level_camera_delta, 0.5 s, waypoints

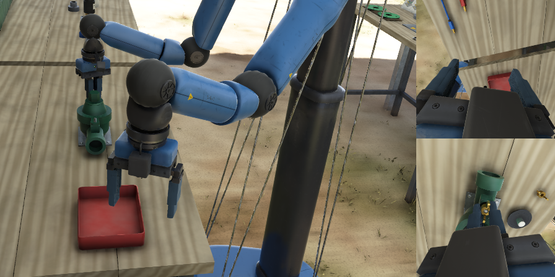R -298 702 1510, 0 100 0, 81 0 59, 16. L -63 541 741, -2 100 -2, -98 -1 20, 94. Camera 810, 4 48 88, 100 -9 0

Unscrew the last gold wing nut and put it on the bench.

R500500500500435500484 L500500500
